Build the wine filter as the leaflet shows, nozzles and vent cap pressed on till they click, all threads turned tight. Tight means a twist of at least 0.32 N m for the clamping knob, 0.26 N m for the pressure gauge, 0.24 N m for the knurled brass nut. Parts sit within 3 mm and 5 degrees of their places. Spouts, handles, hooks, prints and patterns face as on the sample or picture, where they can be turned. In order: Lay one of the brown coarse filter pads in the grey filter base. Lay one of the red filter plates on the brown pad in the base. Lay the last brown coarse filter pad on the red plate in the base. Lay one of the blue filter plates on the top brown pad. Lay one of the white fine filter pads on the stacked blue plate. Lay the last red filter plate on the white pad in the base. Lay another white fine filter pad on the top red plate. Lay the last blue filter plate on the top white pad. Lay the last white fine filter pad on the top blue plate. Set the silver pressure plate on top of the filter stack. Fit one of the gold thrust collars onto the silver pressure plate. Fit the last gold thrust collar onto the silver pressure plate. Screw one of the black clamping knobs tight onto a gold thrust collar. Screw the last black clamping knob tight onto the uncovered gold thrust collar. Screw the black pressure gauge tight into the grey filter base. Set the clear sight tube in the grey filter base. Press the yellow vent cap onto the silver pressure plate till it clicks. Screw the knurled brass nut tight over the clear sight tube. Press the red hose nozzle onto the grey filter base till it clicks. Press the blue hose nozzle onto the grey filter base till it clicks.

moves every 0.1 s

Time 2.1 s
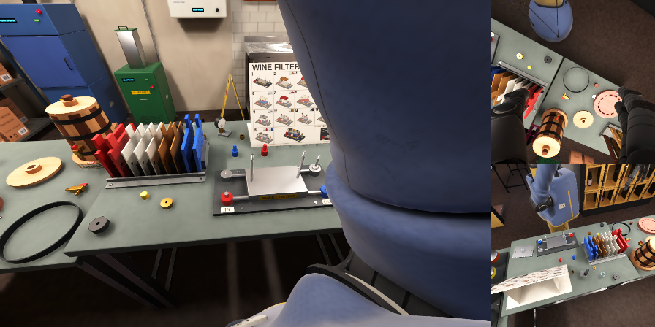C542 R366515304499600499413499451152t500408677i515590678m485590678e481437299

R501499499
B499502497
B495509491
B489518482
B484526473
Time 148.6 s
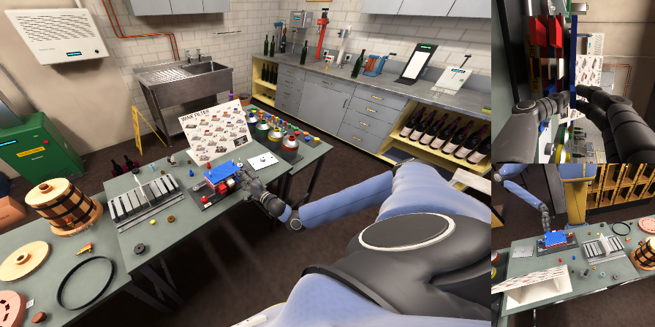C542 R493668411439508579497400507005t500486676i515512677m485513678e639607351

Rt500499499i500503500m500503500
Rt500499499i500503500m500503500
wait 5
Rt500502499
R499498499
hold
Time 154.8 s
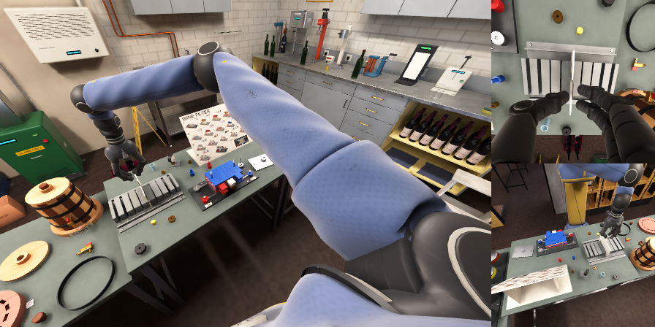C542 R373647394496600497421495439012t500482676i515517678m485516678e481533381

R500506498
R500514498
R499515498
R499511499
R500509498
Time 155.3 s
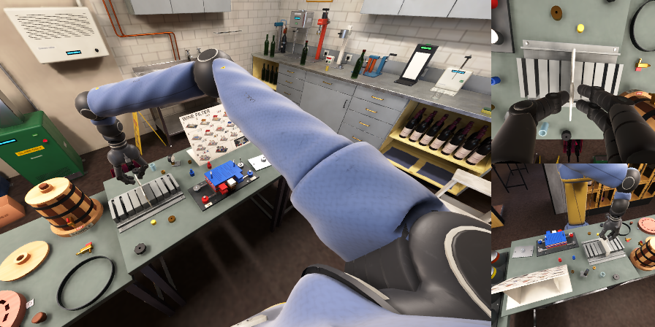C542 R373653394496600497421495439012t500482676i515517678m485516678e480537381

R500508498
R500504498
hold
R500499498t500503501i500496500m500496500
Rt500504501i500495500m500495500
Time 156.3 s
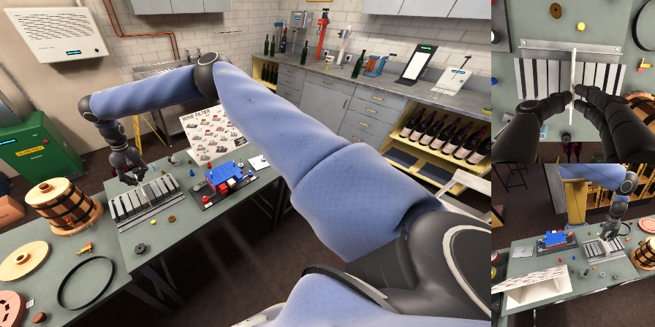C542 R373655394496600497421495439001t500488678i515511679m485511679e480539381

Rt500522488i500483491m500482491
Rt500529482i500477487m500476487
Rm500477488
R500497498t500528483i500477489m500476488
R500491499
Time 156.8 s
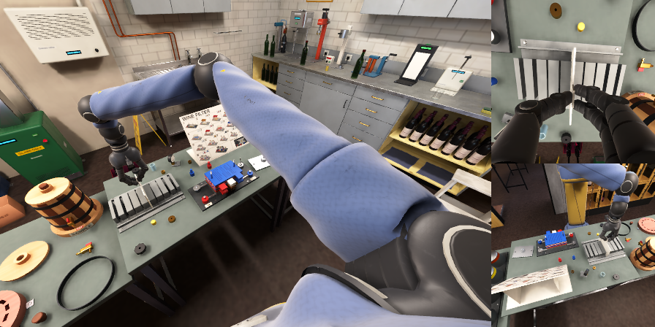C542 R373655394496600497421495439000t500490676i515509677m485509678e480539381

R500484499
R500479499e498488497
R500477498e497480495
R500476498e495476493
R500475498e495479493
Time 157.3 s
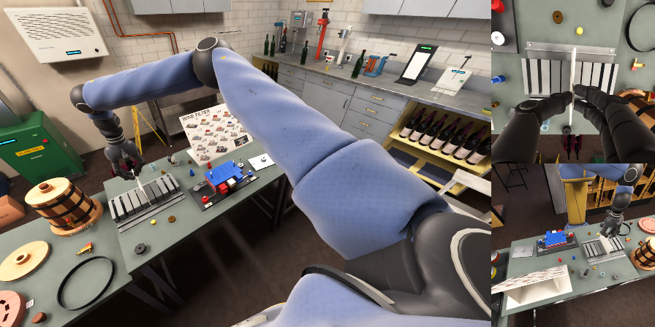C542 R373645394496600497421495439000t500490676i515509677m485509678e481529380

R500472499
R499469499
R499473499
R500481498e496486494
R500490498e495489494
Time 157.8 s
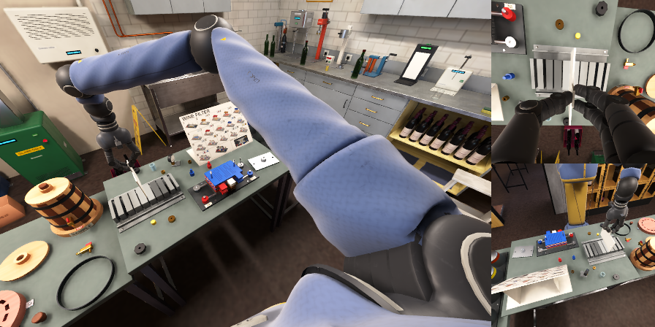C542 R373631394496600497421495439000t500490676i515509677m485509678e482519378

hold
hold
hold
hold
hold
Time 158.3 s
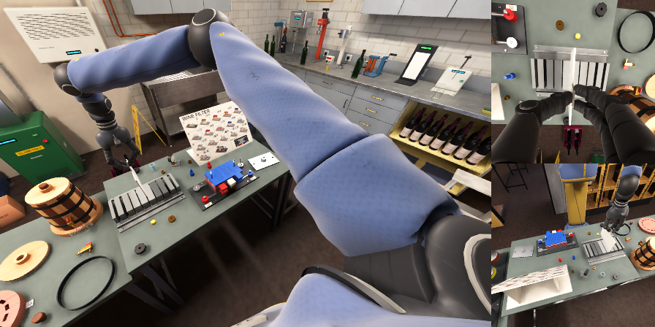C542 R373630394496600497421495439000t500490676i515509677m485509678e481517377

R506494498500502503500
R514492499501504506500
R524495501501506509500e547498522
R530499501501508512500e559502526
R533500501501509513500
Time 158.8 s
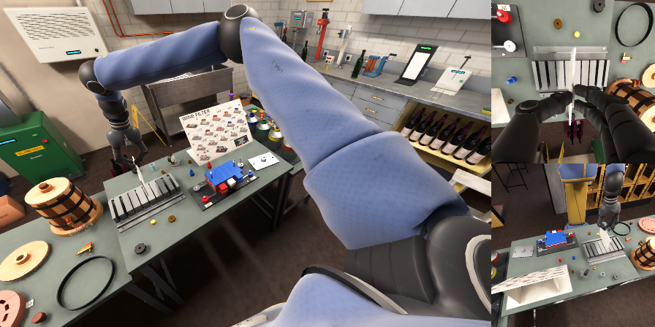C542 R382629395483599500417486446000t500490676i515509677m485509678e502516386

R533502500501510514500
R533503500501510515500
R534503500501510515500
R535502500501510515500e571522512
R535503499501510515500e570525508
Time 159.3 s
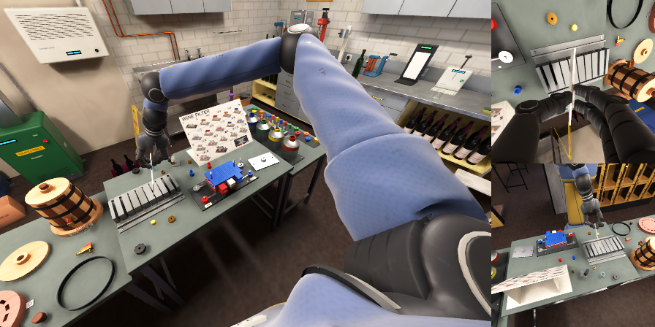C542 R400631396457590509415464462000t500490676i515509677m485509678e541526396

R535503500501510515500e568527504
R535503500501510515500e568528500
R534503500502510516500e566532497
R533503500502510516500e566533493
R534504500501510515500e564534489
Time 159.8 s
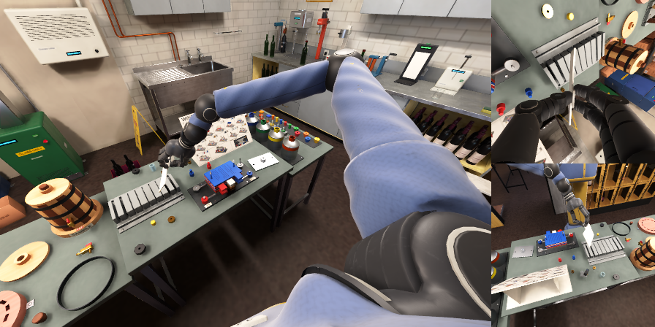C542 R418633397436574523423441477000t500490676i515509677m485509678e577541396

R534505500501510515500e563535485
R533503500502510516500
R533503500502510516500
R533504500502510516500
R533504500502510516500e552536473
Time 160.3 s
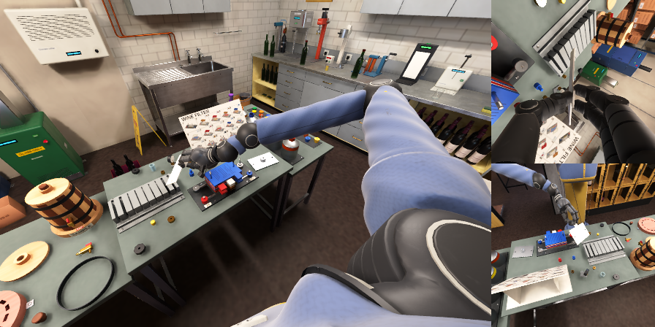C542 R437635399425553539439421489000t500490676i515509677m485509678e608559386

R533504501502510516500e545532473
R533504501502510516500
R533504501503511516500
R533505502503511516500
R532505502503510516500
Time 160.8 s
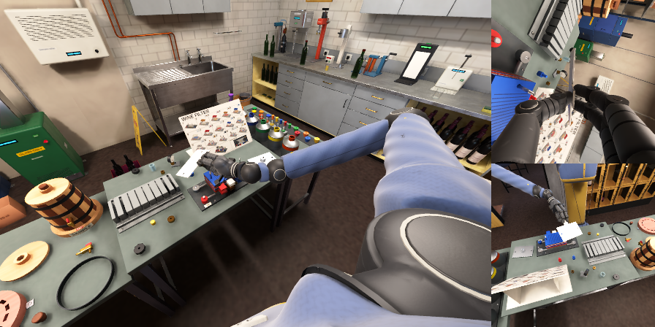C542 R456637400423530556462408497000t500490676i515509677m485509678e627576373

R532505501503510516500e511529485
R532505501503511516500e504529489
R532505502503512516500e501531491
R532508502503512516500e497533492
R531511501504511516500
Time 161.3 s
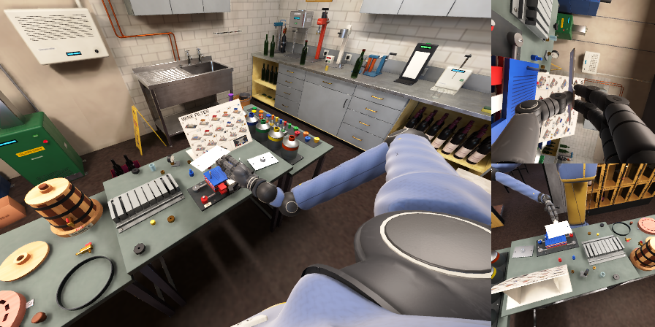C542 R475639402431507572489401499000t500490676i515509677m485509678e631590366

R525516500503509513500
R517523499502507509500
R508525499502505506500
R500524499e493526494
R497515499e499517493
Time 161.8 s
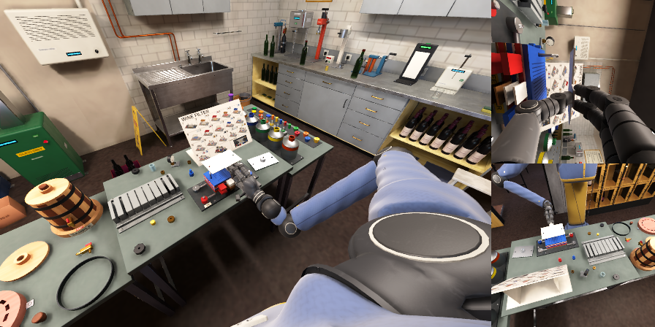C542 R485651403438495579504400496000t500490676i515509678m485509678e628605363

R498505497
hold
R499499498
hold
hold
R499503498501500499500
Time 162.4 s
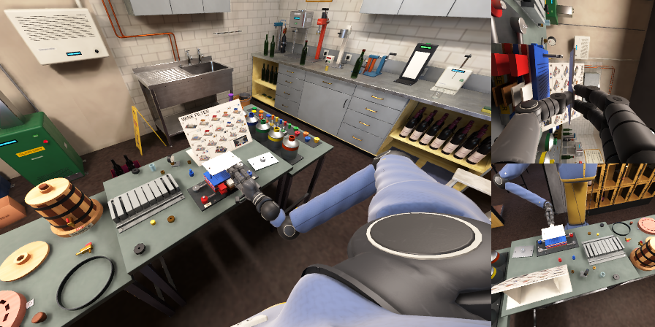C542 R484653403439494579504400496000t500490676i515509678m485509678e627607362

R499506497e502506495
R499507497501500499500e504509492
R499506497e503508493
R499504498e503506494
R499502500e504504494
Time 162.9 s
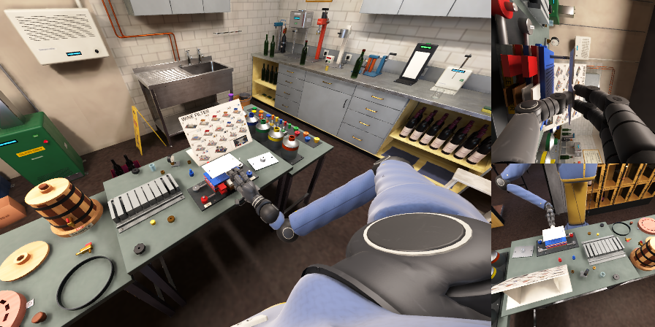C542 R484657402439494579502400495000t500490676i515509678m485509678e628612359

R499500501e505503494
R499501501e505502495
R500501500t500527484i500477488m500476487
R500502499
R499502499
